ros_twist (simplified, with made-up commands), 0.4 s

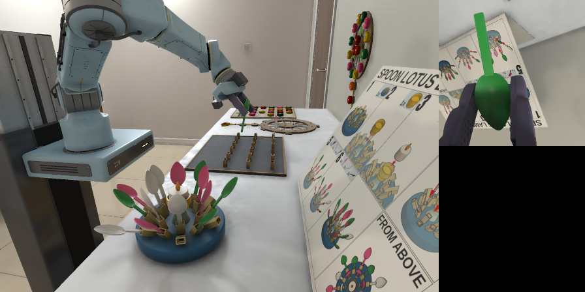R 596 4 185, 64 -26 -73, 38 93 0, 31. Camera 663 -674 315, -21 92 -33, 98 21 -4

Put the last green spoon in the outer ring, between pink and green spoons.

twist: {linear: {x: 0.008, y: -0.277, z: 0.012}, angular: {x: 0.27, y: 0.47, z: -0.56}}
gripper: {position: 0.031}
